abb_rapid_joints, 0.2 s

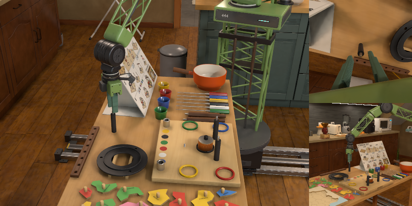R joints 14 67 70 0 42 -156, 1027 -246 106, 0 0 -100, 63 78 0, 41. Torso joints 816. Base. Camera 2158 504 885, -78 -39 -49, -45 89 0
MoveAbsJ [14.3,67.4,70.4,0.1,42.3,-155.7], vmax, fine, tool0;
g_MoveTo 40.6;
Set_torso [815.6];
Set_base [0.0,0.0,0.0];

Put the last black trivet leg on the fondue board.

MoveAbsJ [14.3,69.0,69.9,0.1,41.2,-155.6], vmax, fine, tool0;
Set_base [0.0,-0.1,0.0];
